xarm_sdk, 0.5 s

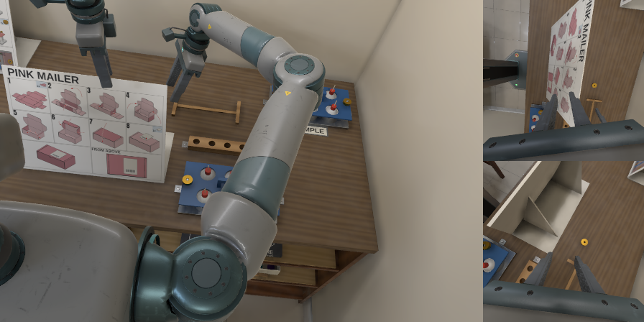R 700 -75 151, -13 35 -93, 94 34 -1, 56. L 557 51 322, 0 0 -100, 97 26 0, 30. Base. Camera -47 -239 950, 55 -6 -84, 6 -99 12
right.set_servo_cartesian([700.5, -75.3, 150.5, -179.5, -21.9, 109.6])
right.set_gripper_position(371)
left.set_servo_cartesian([557.1, 51.0, 321.6, -179.8, 0.1, 105.0])
left.set_gripper_position(199)
base.move(0.0, 0.0, 0.0)

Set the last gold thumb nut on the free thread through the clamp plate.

right.set_servo_cartesian([750.3, 27.2, 105.5, -180.0, -29.6, 90.7])
left.set_servo_cartesian([557.0, 51.6, 321.7, -179.8, 0.1, 105.0])
